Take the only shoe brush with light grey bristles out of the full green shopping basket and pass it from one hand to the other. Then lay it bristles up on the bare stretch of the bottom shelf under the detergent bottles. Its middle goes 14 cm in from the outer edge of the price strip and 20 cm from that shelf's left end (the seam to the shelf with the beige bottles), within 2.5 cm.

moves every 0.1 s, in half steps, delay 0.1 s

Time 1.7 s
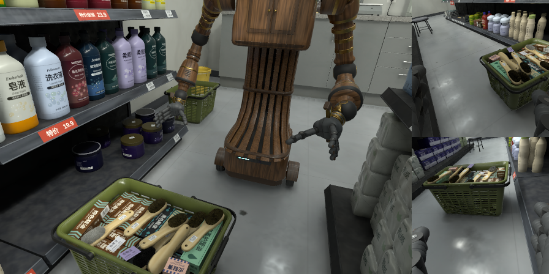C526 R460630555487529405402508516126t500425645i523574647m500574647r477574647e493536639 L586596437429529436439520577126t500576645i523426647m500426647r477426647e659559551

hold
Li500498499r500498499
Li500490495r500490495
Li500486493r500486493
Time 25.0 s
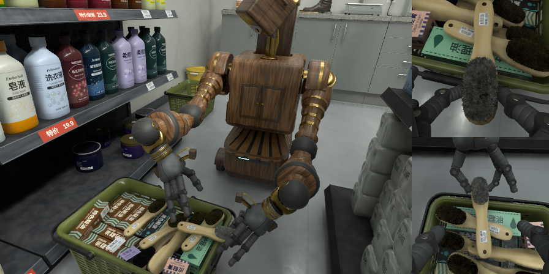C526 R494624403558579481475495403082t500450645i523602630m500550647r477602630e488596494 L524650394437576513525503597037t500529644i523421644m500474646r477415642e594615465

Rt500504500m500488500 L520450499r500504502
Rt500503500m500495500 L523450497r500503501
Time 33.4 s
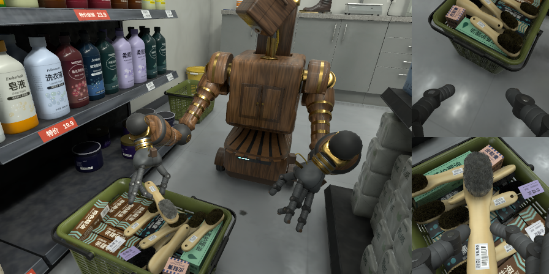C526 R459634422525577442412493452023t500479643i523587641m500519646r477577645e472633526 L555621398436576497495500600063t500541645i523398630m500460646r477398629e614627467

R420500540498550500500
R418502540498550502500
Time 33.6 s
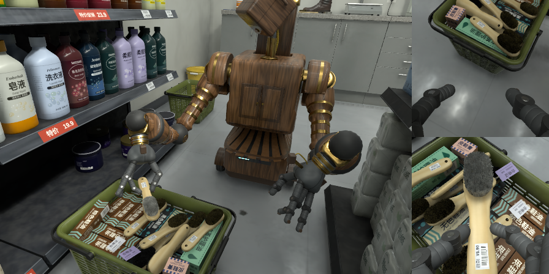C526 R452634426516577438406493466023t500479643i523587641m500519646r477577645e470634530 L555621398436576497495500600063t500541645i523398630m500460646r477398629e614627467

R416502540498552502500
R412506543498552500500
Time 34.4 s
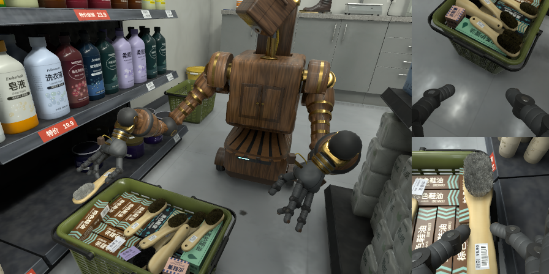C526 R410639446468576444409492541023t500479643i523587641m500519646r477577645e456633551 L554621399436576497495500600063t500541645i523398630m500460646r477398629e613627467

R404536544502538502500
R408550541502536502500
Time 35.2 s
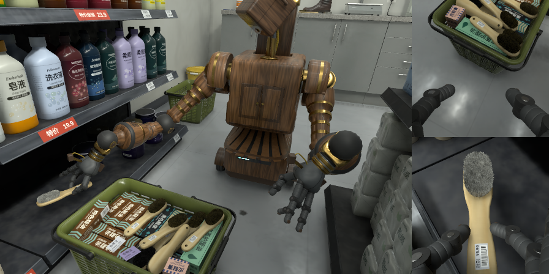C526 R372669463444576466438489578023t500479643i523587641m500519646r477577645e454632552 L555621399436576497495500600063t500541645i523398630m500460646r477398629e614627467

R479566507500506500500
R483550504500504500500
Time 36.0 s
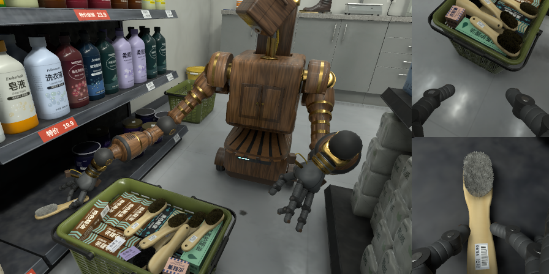C526 R367684465443576469442489581023t500479643i523587641m500519646r477577645e455632548 L555621399436576497495500600063t500541645i523398630m500460646r477398629e614627467

R500498500500502500500
hold
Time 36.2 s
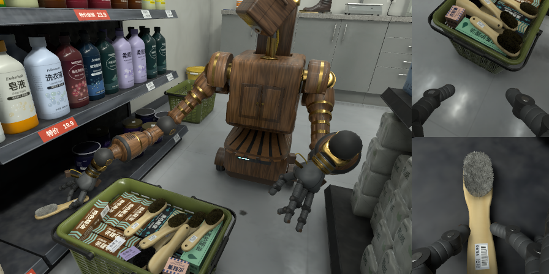C526 R367684465443576469442489581023t500479643i523587641m500519646r477577645e455632548 L555621399436576497495500600063t500541645i523398630m500460646r477398629e614627467

L502500498
hold
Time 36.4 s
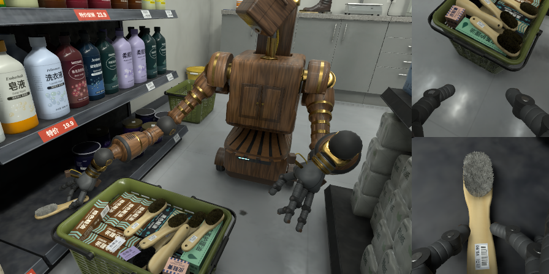C526 R367684465443576469442489581023t500479643i523587641m500519646r477577645e455632548 L555621399436576497495500600063t500541645i523398630m500460646r477398629e614627467

hold
L500498500
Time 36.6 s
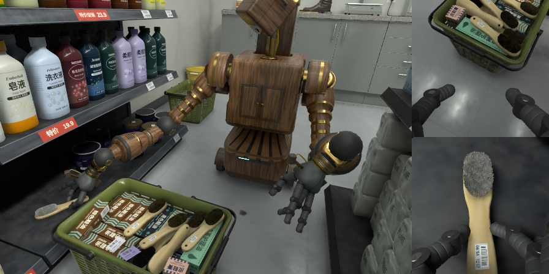C526 R366684465443576469442489581023t500479643i523587641m500519646r477577645e455632547 L555621398436576497495500600063t500541645i523398630m500460646r477398629e614627466

hold
R500500502 L500500500
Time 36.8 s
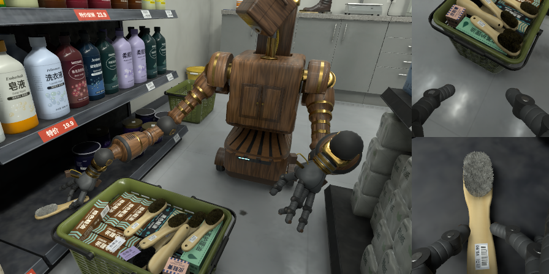C526 R367684464443576469442489581023t500479643i523587641m500519646r477577645e456632547 L555621398436576497495500600063t500541645i523398630m500460646r477398629e614627467

R499500506500500502500 L498498502
R499504508502500502500
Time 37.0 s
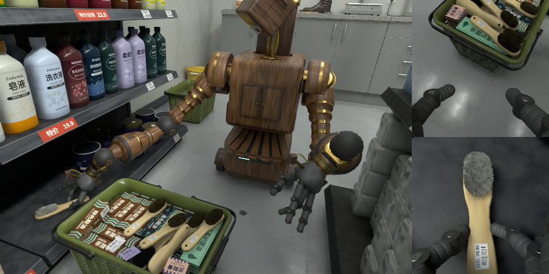C526 R367684465442576469442489581023t500479643i523587641m500519646r477577645e456632548 L555621398436576497495500600063t500541645i523398630m500460646r477398629e614627467

R499508504 L498498500
R500510500
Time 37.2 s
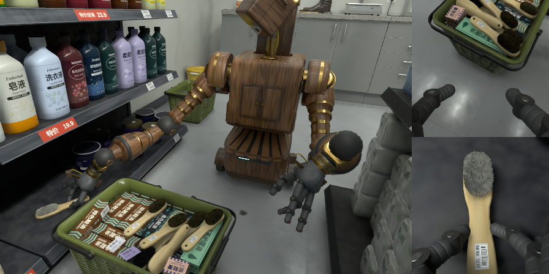C526 R367685466442576470443488581023t500479643i523587641m500519646r477577645e456632548 L555621398436576497495500600063t500541645i523398630m500460646r477398629e614626467

R500510500
R502498498 L502500500
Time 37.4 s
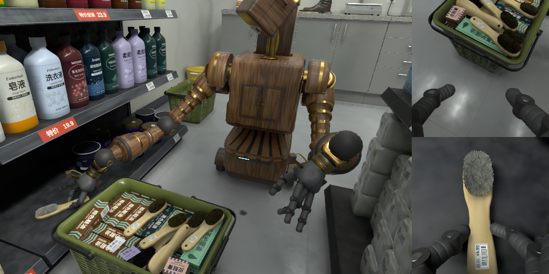C526 R366685465442575470443488581023t500479643i523587641m500520646r477577645e456632548 L555621398436576497495500600063t500541645i523398630m500460646r477398629e614626466

hold
hold
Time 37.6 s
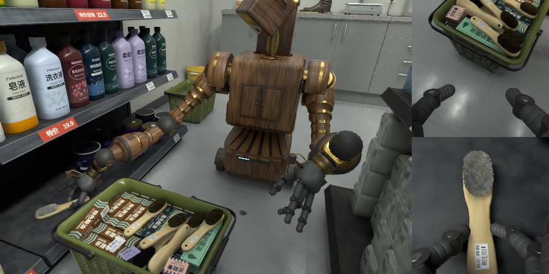C526 R367685465442576470443488581023t500479643i523587641m500519646r477577645e456632548 L555621398436576497495500600063t500541645i523398630m500460646r477398629e614626466

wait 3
Rt500512496i500501500m500481493
Rt500500499m500499500
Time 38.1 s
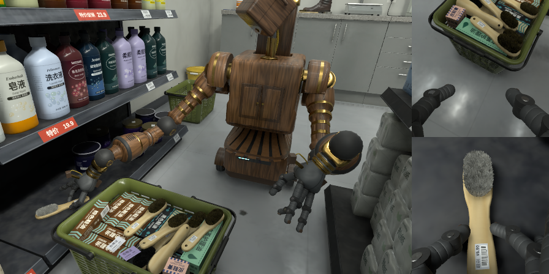C526 R367685465442576470443488581023t500479643i523587641m500519646r477577645e456632548 L555621398436576497495500600063t500541645i523398630m500460646r477398629e614626466

Rt500498500m500501500
Rt500497500m500502500
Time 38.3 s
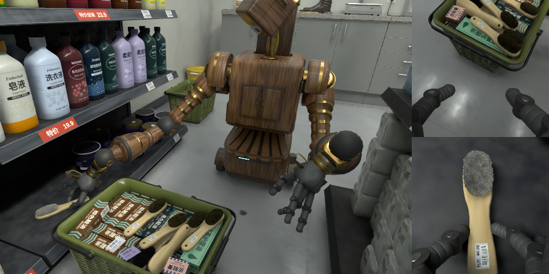C526 R367685465442576470443488581027t500477643i523587641m500521646r477577645e456632548 L555621398436576497495500600063t500541645i523398630m500460646r477398629e614626466

Rt500497500m500503499
Rt500491501i500504498m500509500r500507497
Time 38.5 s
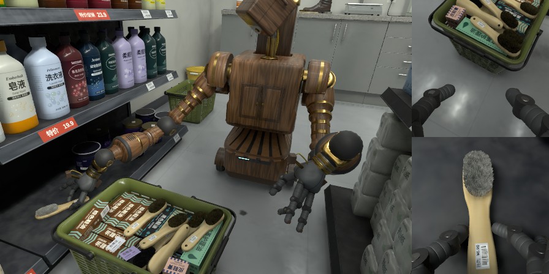C526 R367685465442576470443488581029t500476643i523588641m500523646r477577645e456632548 L555621398436576497495500600063t500541645i523398630m500460646r477398629e614626466

Rt500488501i500509494m500509500r500516491
Rt500488501i500511492r500517491
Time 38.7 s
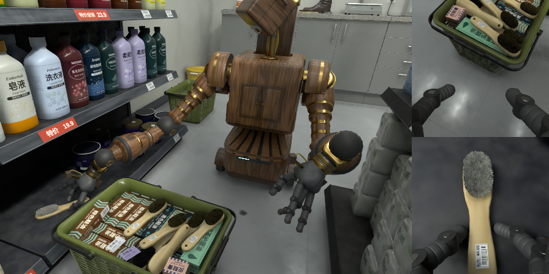C526 R367685465442576470443488581036t500473644i523590640m500527646r477581644e456632548 L555621398436576497495500600063t500541645i523398630m500460646r477398629e614626466

Rt500490501r500515490
Rt500492501i500506495r500511492
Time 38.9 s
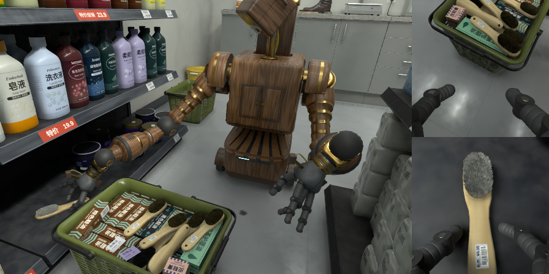C526 R367685465442575470443488581047t500466644i523598634m500531646r477595636e456632548 L555621398436576497495500600063t500541645i523398630m500460646r477398629e614626466

Rt500493501i500504496r500507494
R502504502500500500500i500503497
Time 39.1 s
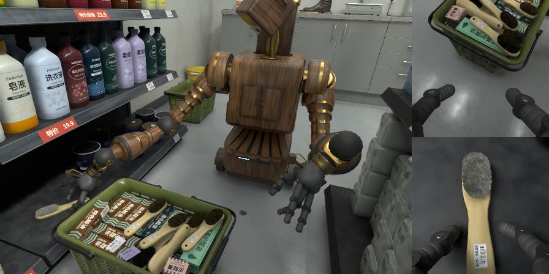C526 R366685466442575470443488581050t500463645i523600632m500531646r477601631e456632548 L554621398436576497495500600063t500541645i523398630m500460646r477398629e614626466

Ri500503497r500501498 L500500500
R502504496t500498501 L500500500
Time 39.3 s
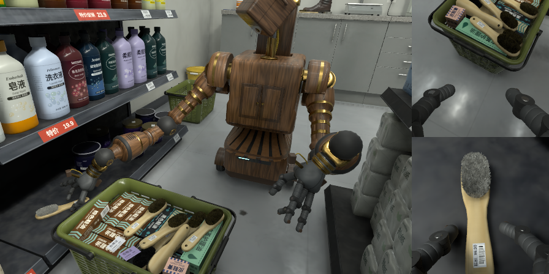C526 R366685466442575470443488581051t500462645i523599633m500531646r477599633e456632549 L555621398436576497495500600063t500541645i523398630m500460646r477398629e614626467

R504492499r500502498
R506468503t500499501
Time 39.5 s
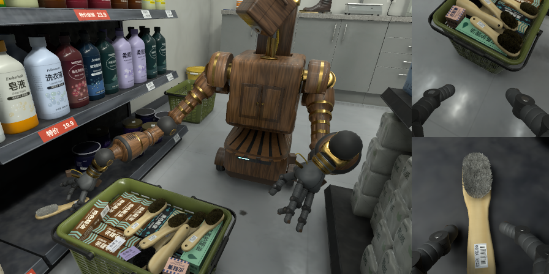C526 R367684466442576470443488581052t500461645i523599632m500531646r477598633e456632549 L555621398436576497495500600063t500541645i523398630m500460646r477398629e614627466

R511438507498500500500t500503500r500502498 L500498500
R527418512496500498500t500505499i500504496
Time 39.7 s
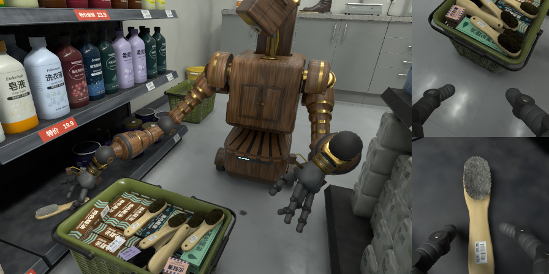C526 R368678466442575469443489581052t500461646i523600632m500531646r477597634e455633552 L555621398436576497495500600063t500541645i523398630m500460646r477398629e614626466

R542416521495500495500
R555420525493500493500
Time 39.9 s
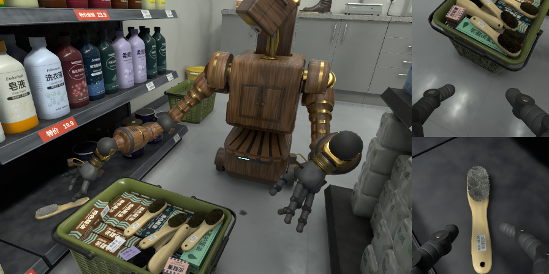C526 R371670467443575468443491581050t500464645i523600632m500531646r477596635e454633555 L555621398436576497495500600063t500541645i523398630m500460646r477398629e614626466

R560432522493500493500t500502500
R554442519493498493500
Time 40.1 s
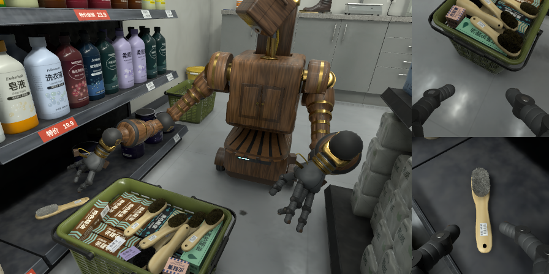C526 R378662470444576466443494582048t500465645i523600632m500531646r477596635e452633562 L555621398436576497495500600063t500541645i523398630m500460646r477398629e614626466

R542456516495498493500
R531466510497500496500
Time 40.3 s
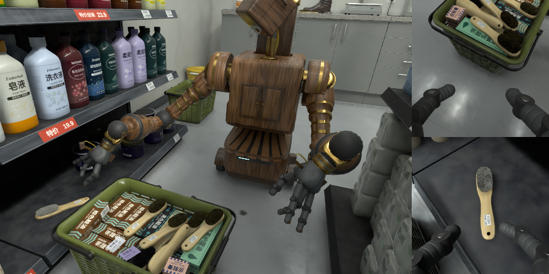C526 R384656472446576463442498581048t500466645i523600632m500531646r477596635e450632568 L555621398436576497495500600063t500541645i523398630m500460646r477398629e614626466

R517480506497500496500
R506490503498500498500
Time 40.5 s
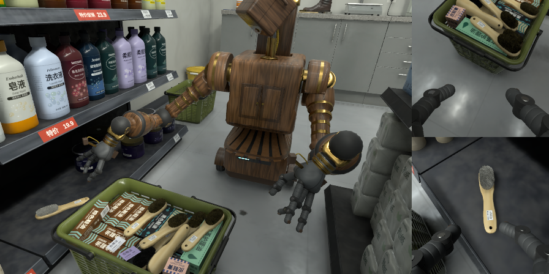C526 R387653473447576463442500581047t500466645i523600632m500531646r477596635e449631571 L555621398436576497495500600063t500541645i523398630m500460646r477398629e614626466

hold
R502500500
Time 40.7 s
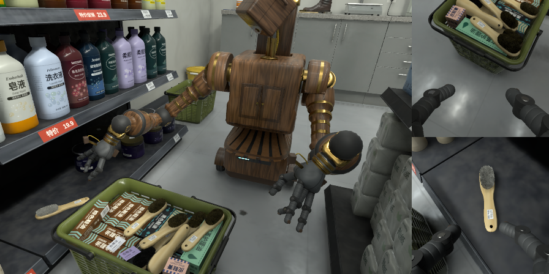C526 R387653473447576462442500582047t500466645i523600632m500531646r477596635e448630572 L555621398436576497495500600063t500541645i523398630m500460646r477398629e614626466

hold
hold
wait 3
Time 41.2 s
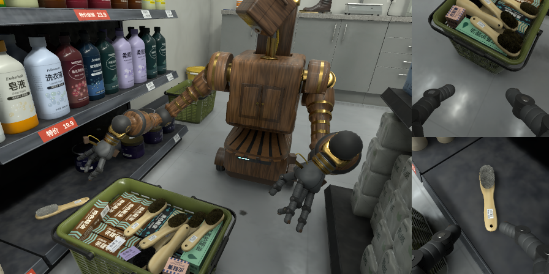C526 R387653473447576462442500581047t500466645i523600632m500531646r477596635e448630572 L555621398436576497495500600063t500541645i523398630m500460646r477398629e614626466

hold
hold
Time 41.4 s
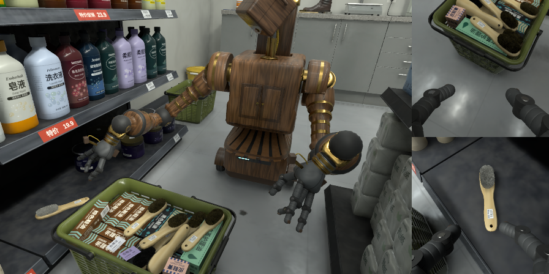C526 R387653473447576462442500581047t500466645i523600632m500531646r477596635e448630572 L555621398436576497495500600063t500541645i523398630m500460646r477398629e614626466

hold
R500498500
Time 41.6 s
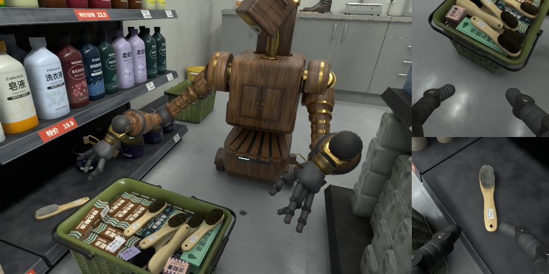C526 R387653473448576462442500581047t500466645i523600632m500531646r477596635e448630572 L555621398436576497495500600063t500541645i523398630m500460646r477398629e614626466

hold
L498500500
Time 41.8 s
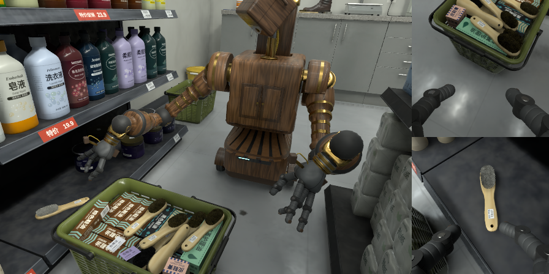C526 R387653473448576462442500581047t500466645i523600632m500531646r477596635e448630572 L555621398436576496495500600063t500541645i523398630m500460646r477398629e614626467

hold
L498498500
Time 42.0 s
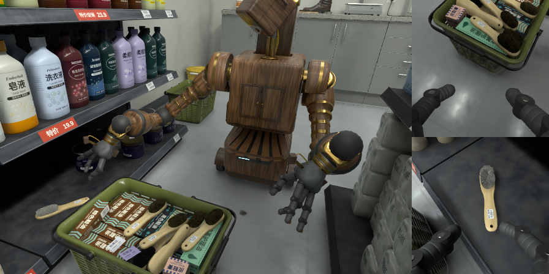C526 R387653473447576462442500581047t500466645i523600632m500531646r477596635e448630572 L555621398436576497495500600063t500541645i523398630m500460646r477398629e614626467

hold
hold
hold
R502500498
hold
L502500500
R500498500
done
